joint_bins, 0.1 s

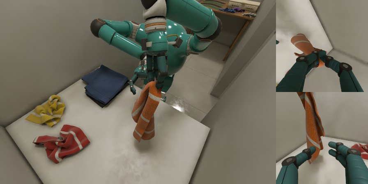R joints 136 43 -97 122 -160 81 21, 573 74 1033, 93 32 -19, 32 -95 0, 32, tips 0 -25 145, 12 25 146, -12 25 147. L joints 155 42 -92 48 -92 104 74, 659 174 1210, 43 33 -84, 60 59 54, 0, tips 0 4 144, 12 2 144, -12 -8 147. Torso joints 365. Base. Camera 933 241 1490, -58 -29 -76, -46 89 2

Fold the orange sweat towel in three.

128 127 129 119 128 123 124 73 128 128 128 128 128 128 128 128 128 128 128 128 129 128 128 129 0 128 128 128 128 128 128 128 128 128 128 128 128 128
